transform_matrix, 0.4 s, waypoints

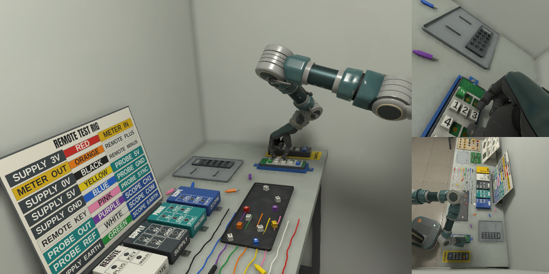R -62 -585 41, 12 -2 -99, 27 -96 5, 13, tips 15 27 124, 15 66 125, 7 43 71, -10 40 63, -21 40 57. Base. Camera 1039 26 561, -70 -64 -32, -64 76 -10
matrix: 0.955 0.270 0.122 -0.062 0.274 -0.961 -0.021 -0.585 0.112 0.053 -0.992 0.041; gripper: 0.013; thumb: 0.015 0.027 0.124; index: 0.015 0.066 0.125; middle: 0.007 0.043 0.071; ring: -0.010 0.040 0.063; little: -0.021 0.040 0.057
base: 0.000 0.000 0.000

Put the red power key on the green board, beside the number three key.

matrix: 0.970 0.220 0.102 -0.043 0.224 -0.974 -0.026 -0.581 0.093 0.048 -0.994 0.071; gripper: 0.011; thumb: 0.015 0.028 0.125; index: 0.015 0.065 0.125; middle: 0.006 0.043 0.074; ring: -0.010 0.040 0.066; little: -0.021 0.040 0.059
